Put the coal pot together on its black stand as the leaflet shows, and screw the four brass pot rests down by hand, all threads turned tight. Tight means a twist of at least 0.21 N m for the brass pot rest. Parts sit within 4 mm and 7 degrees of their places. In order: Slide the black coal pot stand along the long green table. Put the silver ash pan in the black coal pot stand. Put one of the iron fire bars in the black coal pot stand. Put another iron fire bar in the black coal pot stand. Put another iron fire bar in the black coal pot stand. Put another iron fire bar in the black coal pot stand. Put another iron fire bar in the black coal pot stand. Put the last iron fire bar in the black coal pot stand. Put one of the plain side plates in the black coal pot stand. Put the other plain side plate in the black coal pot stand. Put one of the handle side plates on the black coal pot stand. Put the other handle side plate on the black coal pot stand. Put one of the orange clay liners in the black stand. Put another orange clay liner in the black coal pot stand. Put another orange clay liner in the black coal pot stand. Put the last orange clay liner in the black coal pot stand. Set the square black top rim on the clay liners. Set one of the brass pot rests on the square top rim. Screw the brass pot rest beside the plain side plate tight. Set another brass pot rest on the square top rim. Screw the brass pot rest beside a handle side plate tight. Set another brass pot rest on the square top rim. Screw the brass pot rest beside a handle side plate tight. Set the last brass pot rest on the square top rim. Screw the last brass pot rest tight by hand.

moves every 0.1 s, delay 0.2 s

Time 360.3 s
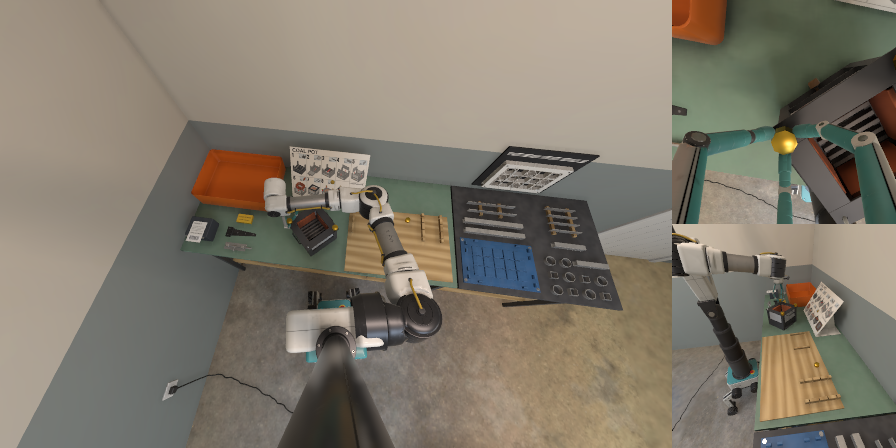C567 R442754361499600500577500436025t500481699i517508699m485510699e532674341

R499499497500579499500i483493495m514490495
R499499497500579500500e497514496
R499499497500580500500
R499500497500580500500
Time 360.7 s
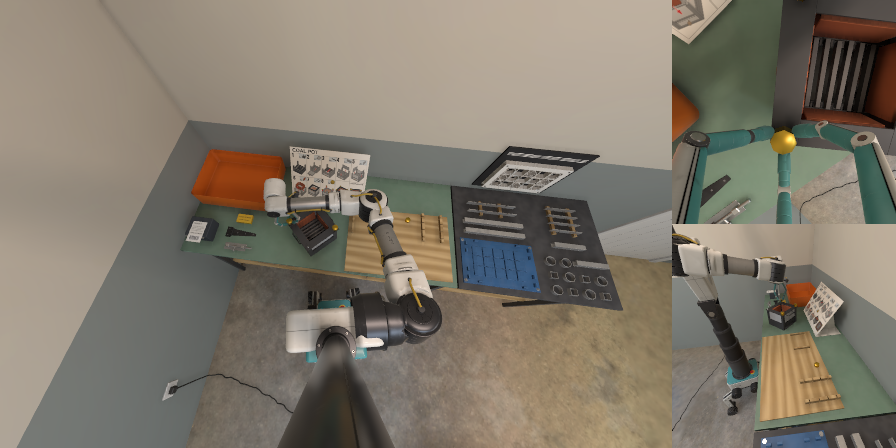C567 R442754361500600500499500400025t500481699i517508699m484509699e532679340

R498499497500580500500
R498500498500579500500
R498499498500579500500e495517493
R498500498500579500500
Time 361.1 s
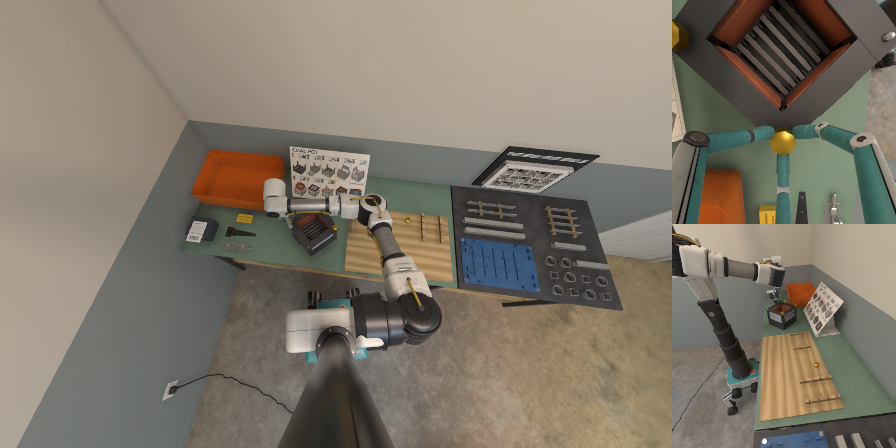C567 R442754361500600500422500438025t500481699i516508699m483508699e531685338

R498499498500579500500
R498499498500579500500
R498499498500580501500
R498499498500580501500e493520488
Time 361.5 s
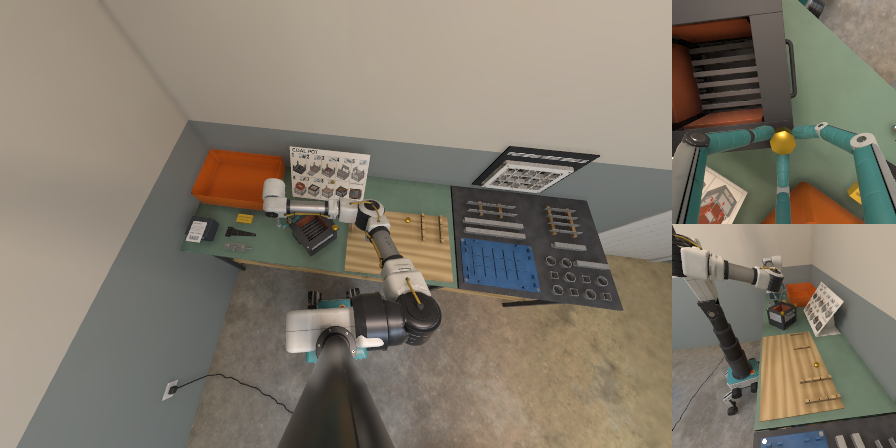C567 R442754361500600500402500522025t500481699i515509699m483509699e530691335

R499500498500580500500i486491495m517491494e496510493
R498499498500579500500e497505496
R498499498500579500500e498501499
R498499498500579500500e498503498
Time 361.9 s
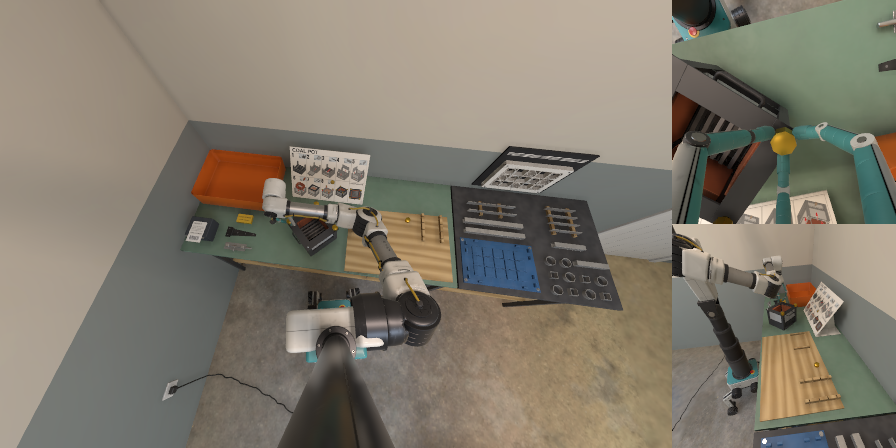C567 R442754361500600500456500590025t500482699i516509700m483510699e528696332

R499499498500579500500e499501499
R499499498500579500500
R498499498500579500500i484491494m515488493e494514491
R498500498500576500500t500508498i487493496m511491496
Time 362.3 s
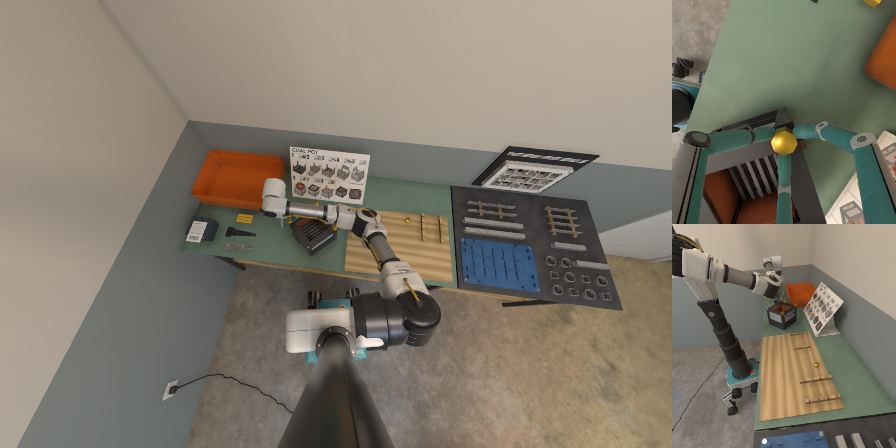C567 R442754361500600500542500591025t500482699i517509700m484510699e528697332

R498500498500557500500t500503499i496498499m504497499
R498499498500535500500t500499500i500501500m499500500
Rt500498500i501500500m498500500
Rt500498500i501500500m498500500
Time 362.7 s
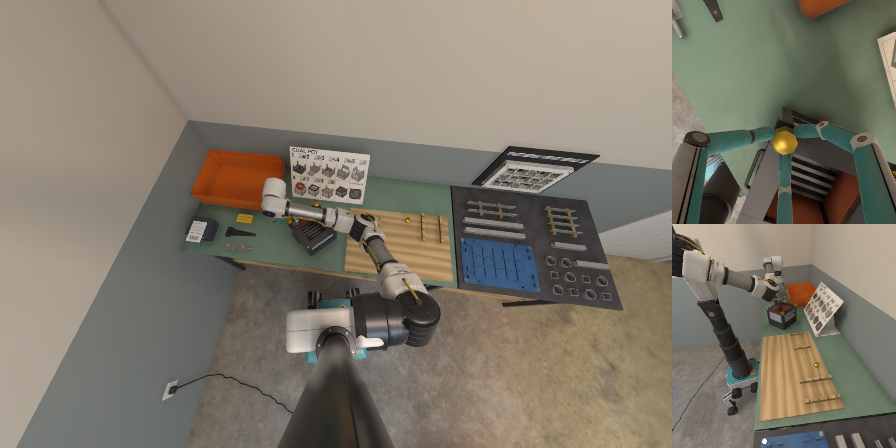C567 R442754361500600500593500536026t500482699i518509700m484511699e525702328

Rt500497500i501501500m498501500
Rt500497500i502502499m497502500
hold
Ri502502500
